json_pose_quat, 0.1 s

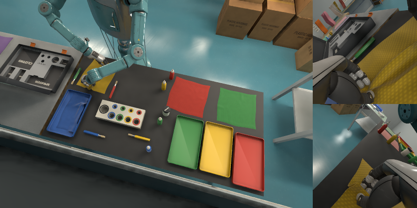R 386 103 13, 0 0 -100, -22 98 0, 4, tips 17 40 120, 21 60 123, 4 59 123. L 560 141 14, 0 0 -100, -22 98 0, 17, tips 16 -38 122, 21 -67 124, 4 -73 124. Base. Camera 807 799 1003, -34 -19 -92, -52 85 2
{"right": {"position": [0.386, 0.103, 0.013], "rotation": [0.002, 0.112, -0.994, -0.001], "gripper": 0.004, "thumb": [0.017, 0.040, 0.120], "index": [0.021, 0.060, 0.123], "middle": [0.004, 0.059, 0.123]}, "left": {"position": [0.560, 0.141, 0.014], "rotation": [0.000, -0.110, 0.994, -0.001], "gripper": 0.017, "thumb": [0.016, -0.038, 0.122], "index": [0.021, -0.067, 0.124], "middle": [0.004, -0.073, 0.124]}, "base": [0.000, 0.000, 0.000]}

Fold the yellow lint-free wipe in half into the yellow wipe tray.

{"right": {"position": [0.386, 0.103, 0.012], "gripper": 0.001, "thumb": [0.017, 0.044, 0.120], "index": [0.020, 0.056, 0.122], "middle": [0.004, 0.054, 0.123]}, "left": {"position": [0.559, 0.143, 0.012], "rotation": [-0.001, -0.111, 0.994, 0.000], "gripper": 0.004, "thumb": [0.017, -0.044, 0.119], "index": [0.021, -0.062, 0.123], "middle": [0.004, -0.067, 0.124]}}
